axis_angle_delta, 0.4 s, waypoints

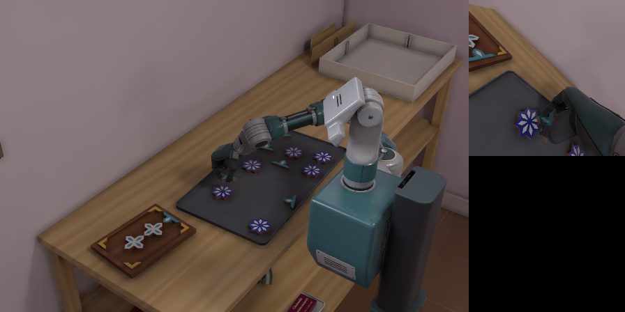R 567 -162 901, 3 -1 -100, 99 12 2, 7, tips 15 30 124, 16 60 126, 6 44 66, -10 41 58, -21 40 53. Base. Camera -396 1088 2091, 48 -66 -58, -81 -59 0

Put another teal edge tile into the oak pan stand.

position: 3.3 10.2 0.2; rotation: 0.01 0.01 1.00 28.8; gripper: 0.0; thumb: 0.2 1.1 -0.3; index: 0.2 -1.2 -0.4; middle: 0.0 0.0 -0.3; ring: 0.0 0.0 -0.2; little: 0.0 0.0 -0.1
base: 0.0 0.0 0.0
